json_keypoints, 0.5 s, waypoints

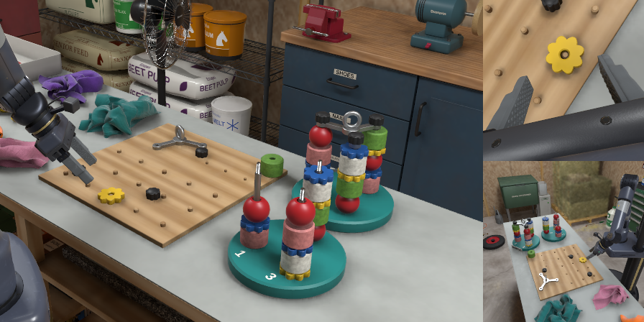R 335 274 89, 57 -21 -80, -36 -93 0, 75. Base. Camera 49 -909 719, 43 78 -45, 88 -47 4
{"arm": {"points": [267.1, 299.3, 184.4, 351.8, 317.8, 88.9, 318.2, 229.4, 88.7]}, "base": [0.0, 0.0, 0.000]}

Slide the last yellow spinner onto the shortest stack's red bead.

{"arm": {"points": [309.0, 283.1, 125.4, 393.4, 301.2, 29.6, 359.8, 212.9, 29.9]}, "base": [0.0, 0.1, 0.000]}
